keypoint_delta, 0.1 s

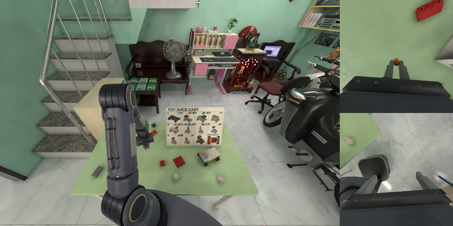R 504 489 -33, 0 100 0, 87 0 -50, 110. L -164 719 427, 0 100 0, 94 0 33, 15. Base. Camera 1504, 0 68 74, 100 0 0

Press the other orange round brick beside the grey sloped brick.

R500500500 L563485485493499497509499502 B500500500
